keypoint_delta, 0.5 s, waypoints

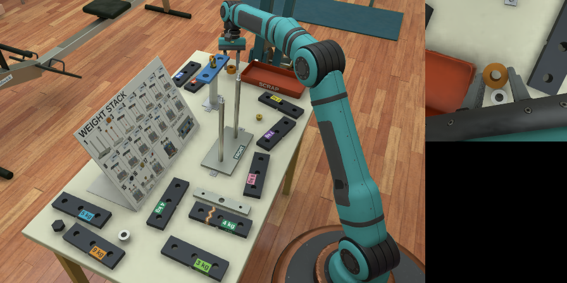R 76 862 1311, -1 93 -38, -100 0 1, 38. Base. Camera 914, 0 71 71, 100 0 0

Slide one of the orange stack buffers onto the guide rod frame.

R557346371485499493495498505 B500500500
